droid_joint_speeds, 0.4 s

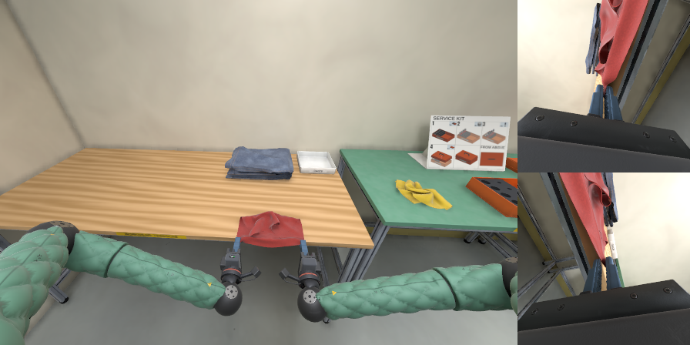R joints 58 46 -110 125 -43 -91 19, 637 -141 805, 100 -1 -4, 4 0 100, 9. L joints 63 41 -115 124 -41 -95 21, 640 112 804, 100 0 -3, -3 0 -100, 5. Torso joints 676. Base. Head 3 33. Camera 151 4 1455, 83 4 -55, 5 -100 0

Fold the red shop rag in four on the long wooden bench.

[0.00, 0.00, 0.00, 0.00, 0.00, 0.00, 0.00, 0.93, 0.01, 0.00, 0.00, 0.00, 0.01, 0.00, 0.00, 0.97, 0.001, 0.000, 0.000, 0.000, 0.00, 0.00]
